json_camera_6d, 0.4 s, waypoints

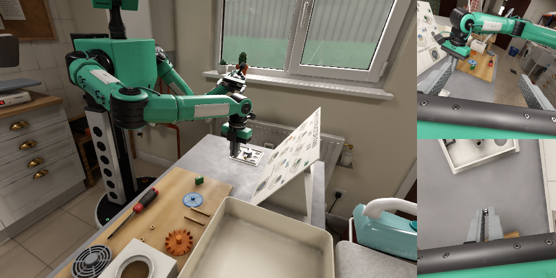R 105 60 845, -3 88 48, 80 30 -51, 8. L 100 -245 1012, -33 50 -80, -93 -34 17, 110. Base. Camera 525, 3 -88 -47
{"right": {"position": [0.105, 0.060, 0.845], "rotation": [0.594, -0.370, 0.714, 0.804, 0.304, -0.511], "gripper": 0.008}, "left": {"position": [0.100, -0.245, 1.012], "rotation": [0.184, -0.800, -0.571, -0.926, -0.335, 0.171], "gripper": 0.110}, "base": [0.000, 0.000, 0.000]}

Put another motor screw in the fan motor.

{"right": {"position": [0.161, 0.035, 0.909], "rotation": [0.491, -0.407, 0.770, 0.871, 0.250, -0.423], "gripper": 0.000}, "left": {"position": [0.101, -0.246, 1.013], "rotation": [0.183, -0.800, -0.571, -0.927, -0.334, 0.172], "gripper": 0.110}, "base": [0.000, 0.000, 0.000]}
